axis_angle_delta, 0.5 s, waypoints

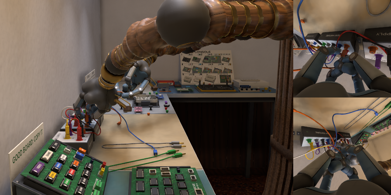R 595 -115 159, 47 66 -59, 0 67 75, 0, tips 0 21 145, 9 0 174, 0 -24 104, -10 0 174. L 720 -45 94, 41 -54 -74, -26 71 -66, 0, tips 0 -22 147, 19 0 179, 0 24 105, -21 0 179. Base. Camera 581 1175 383, -6 -98 -18, -100 6 0

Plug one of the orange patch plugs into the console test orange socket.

right position: -0.1 -0.1 0.0; thumb: 0.0 0.5 -0.6; index: -0.8 0.0 -0.5; middle: 0.0 0.0 0.4; ring: 0.8 0.0 -0.5
left position: 0.5 -0.1 1.2; rotation: 0.59 0.73 -0.34 17.1; thumb: 0.0 -1.1 -1.8; index: 0.0 0.0 0.0; middle: 0.0 0.2 0.7; ring: 0.1 -0.1 0.0
base: 0.0 0.0 0.0
